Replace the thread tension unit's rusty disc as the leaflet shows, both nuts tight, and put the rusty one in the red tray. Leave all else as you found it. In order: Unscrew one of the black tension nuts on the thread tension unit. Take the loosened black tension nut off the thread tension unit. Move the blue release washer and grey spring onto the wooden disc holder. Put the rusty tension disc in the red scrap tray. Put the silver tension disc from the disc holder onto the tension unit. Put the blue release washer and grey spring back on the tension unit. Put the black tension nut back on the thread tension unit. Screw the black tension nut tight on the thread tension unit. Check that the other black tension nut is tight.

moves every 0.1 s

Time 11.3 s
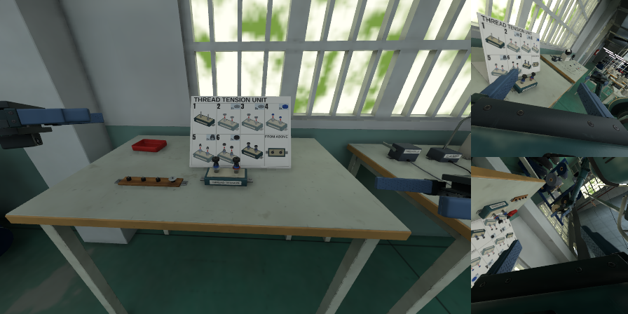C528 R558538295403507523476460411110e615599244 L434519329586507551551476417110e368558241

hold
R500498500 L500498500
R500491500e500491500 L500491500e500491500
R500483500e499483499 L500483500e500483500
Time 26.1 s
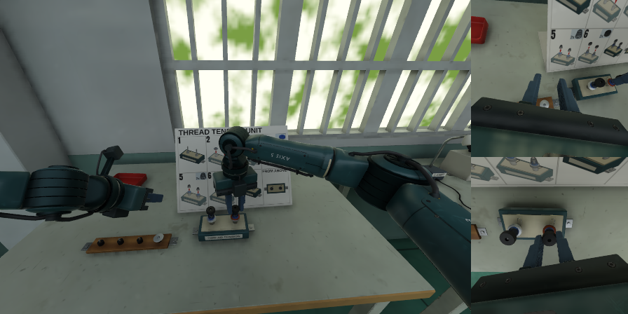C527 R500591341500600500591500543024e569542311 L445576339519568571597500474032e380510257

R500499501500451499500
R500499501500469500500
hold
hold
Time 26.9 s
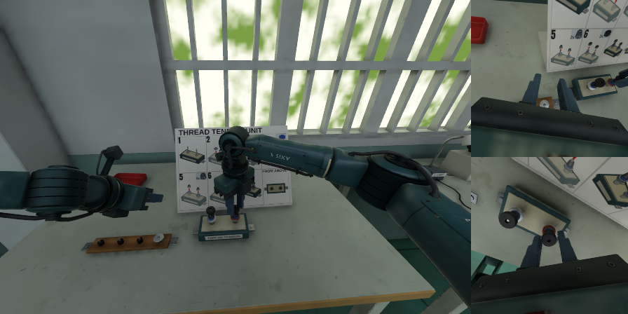C527 R501591341500600500572500569033e569542311 L445576339519568571597500474032e380510257

R499499500501549500500
R499499500501554500500
R500500500500554500500
R500501500500555500500
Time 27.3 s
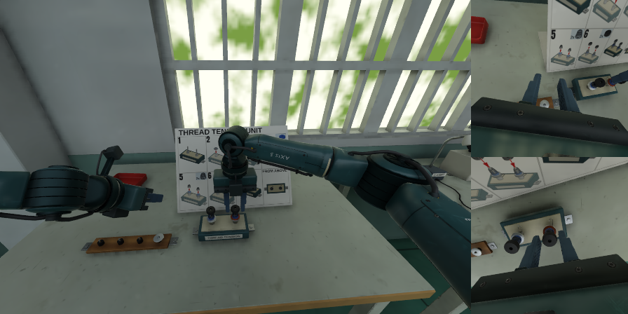C527 R500590341500600500600500498033e569542311 L445576339519568571597500474032e380510257

R500501499500555500500
R500500500501555500500
R500500500501555500500
R500500500500554500500
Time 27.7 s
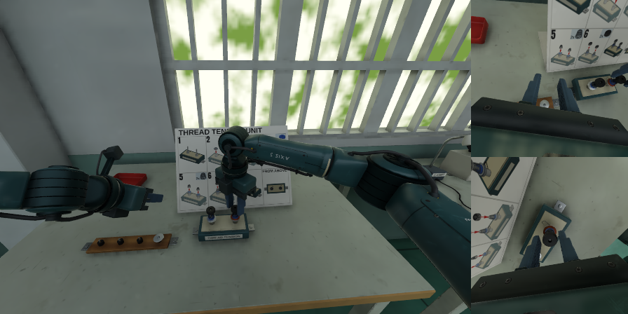C527 R500590341501600501565500424033e569542311 L445576339519568571597500474032e380510257

R500500500500554500500
R500500500501555500500
R500500500501555500500
R500500500500555500500
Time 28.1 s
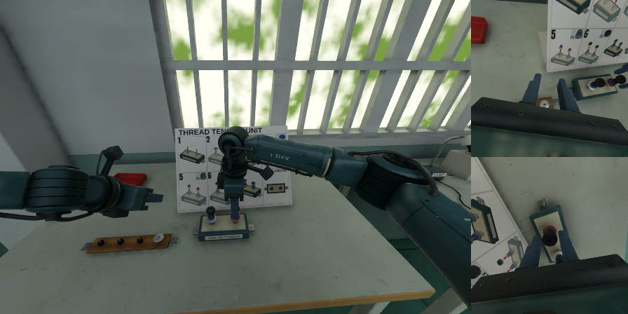C527 R500591341501600500488500401033e569542311 L445576338519568571597500474032e380510257

R500500500500555500500
R500500500501555500500
R500500500501554500500
R500499500501554500500
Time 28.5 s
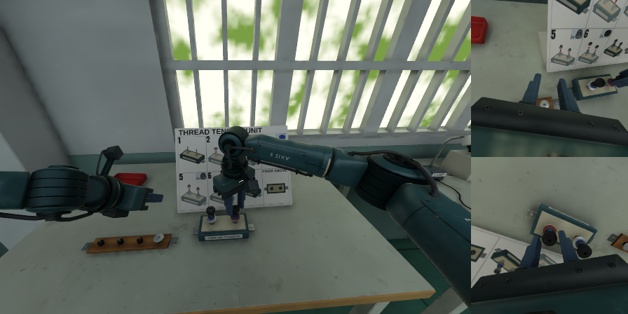C527 R500591341500600500419500442033e569542311 L445576338519568571597500474032e380510257

R500500500500555500500
R500500500500555500500
R500500500500555500500
R500500500501555500500
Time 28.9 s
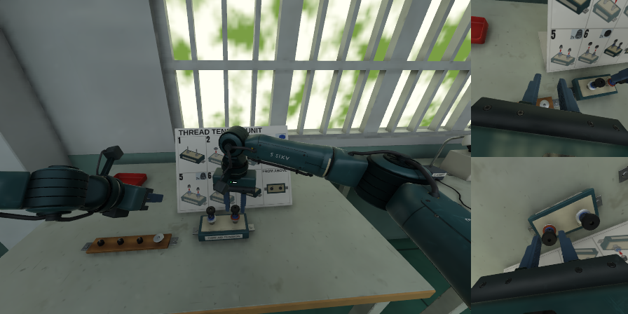C527 R500590341500600500402500522033e569542311 L445576338519568571597500474032e380510257

R500500500501555500500
R500500500500554500500
R500500500500554500500
R500500500500555500500e500497500
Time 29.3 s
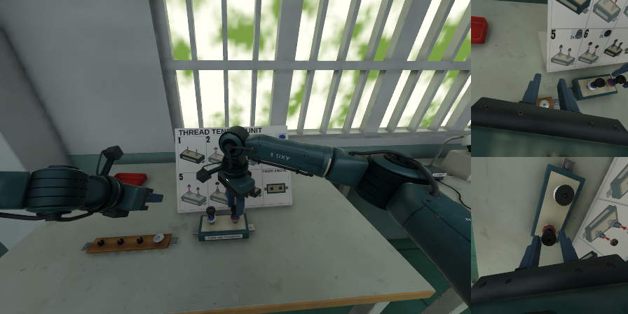C527 R500590341500600500451500587033e569542311 L445576339519568571597500474032e380510257

R500500500500551500500
R500500500500531500500
R500500500500511500500
hold
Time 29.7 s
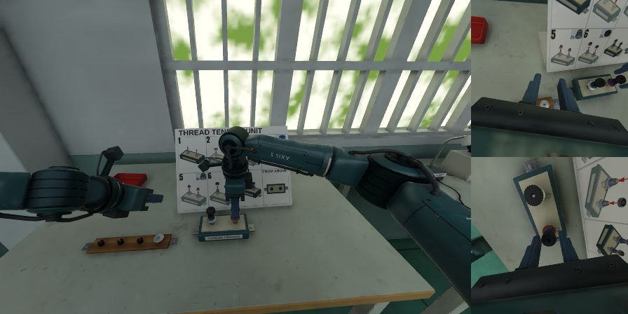C527 R500591341500600500498500600033e569541311 L445576339519568571597500474032e380511257

hold
R500500500500490500483
R500500500500478500500
R500500500500464500500
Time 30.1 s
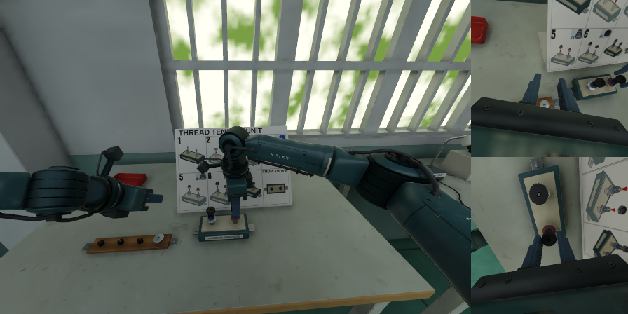C527 R500591341500600500482500598025e569541311 L445576338519568571597500474032e380511257

R500500501500452500500
R500500501500446500500 L500500500
R500500501500445500500
R500500501500445500500
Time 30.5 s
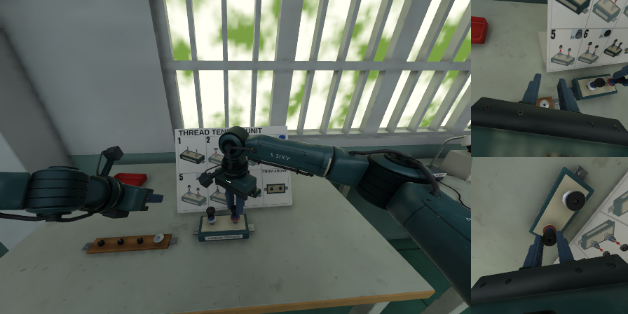C527 R500591341500600500418500557025e569542311 L445576338519568571597500474032e380511257

R500500501499445500500
R500501501499445500500
R500501501500446500500
R500501501500446500500
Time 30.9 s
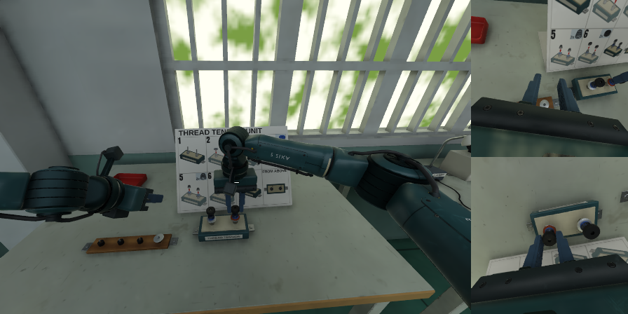C527 R500591341500600500403500478025e569542311 L445576338519568571597500474032e380511257

R500501501500445500500
R500501501500445500500
R500501501500445500500
R500501501500445500500
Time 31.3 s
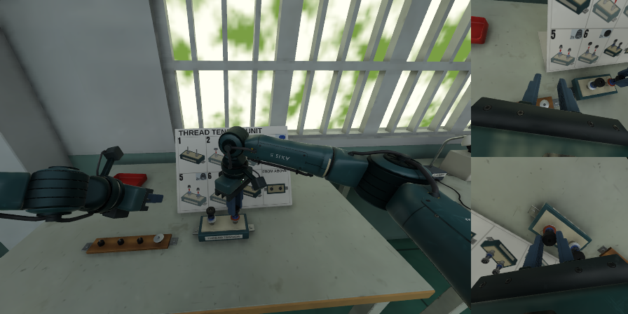C527 R500591341500600500452500413025e569542311 L445576338519568571597500474032e380511257

R500501501499446500500
R500501500499445500500
R500501500499445500500
R500501500499445500500
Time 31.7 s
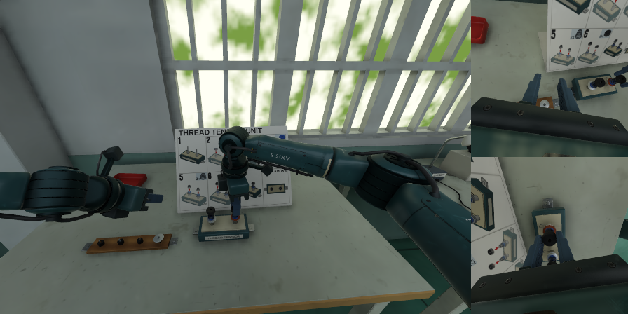C527 R500590341500600500532500405024e569542311 L445576338519568571597500474032e380511257

R500501500499446500500
R500501500499445500500
R500501500499445500500
R500501500499445499500
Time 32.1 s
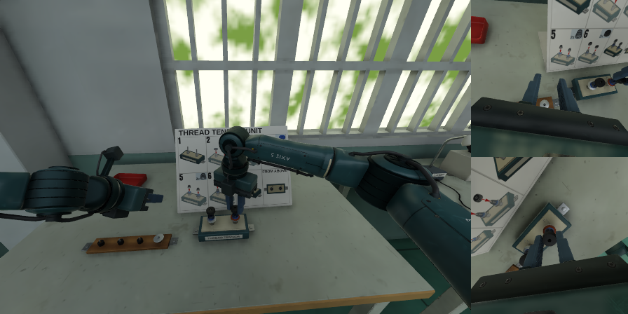C527 R500590341500600500592500460024e569542311 L445576338519568571597500474032e380511257

R500501500499445499500
R500501500499445500500
R500501500500445500500
R500501500500446500500
